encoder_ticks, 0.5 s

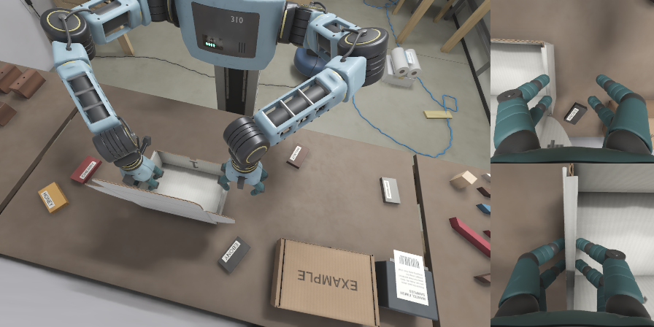R joints 98 27 -110 76 -79 76 136, 556 -145 836, 0 0 -100, 0 100 0, 11, tips 19 -15 131, 19 12 131, -19 11 131, -19 -15 131. L joints 115 27 -117 81 -66 81 136, 537 145 926, -1 1 -100, -1 100 1, 66, tips 19 42 131, 19 -40 131, -19 -41 131, -19 33 131. Torso joints 609. Base. Camera 758 163 1489, -45 -4 -89, -19 98 6
3165,2359,800,2908,1150,2918,3593,11,19,-15,131,19,12,131,-19,11,131,-19,-15,131,3351,2359,718,2964,1299,2967,3600,66,19,42,131,19,-40,131,-19,-41,131,-19,33,131,609,0,0,2048

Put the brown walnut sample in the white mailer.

3276,2448,843,2998,1194,3031,3606,64,19,-40,131,19,40,131,-19,40,131,-19,-40,131,3394,2492,695,3142,1260,2950,3593,68,19,42,131,19,-42,131,-19,-42,131,-19,42,131,609,0,0,2048
